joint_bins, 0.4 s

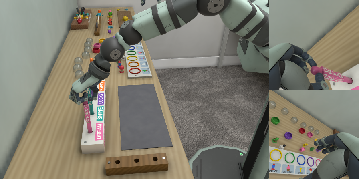R joints 156 30 36 97 58 -17 -18, 546 -265 331, 0 0 -100, 97 -26 0, 81, tips 13 -10 103, 18 89 104, 3 90 105, -11 90 102. L joints 129 20 3 72 22 -16 -2, 649 398 166, 0 0 -100, -87 -50 0, 8, tips 16 -24 90, 15 -53 91, 5 -36 61, -8 -34 54. Torso joints 700. Base. Camera 361 940 600, 19 -82 -54, -98 -22 -1

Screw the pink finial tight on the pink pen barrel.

128 128 128 128 128 128 128 255 128 128 128 128 128 128 128 128 128 128 128 128 128 128 128 128 128 128 128 0 127 124 128 128 132 127 128 128 128 128 128 128 128 128 128 128
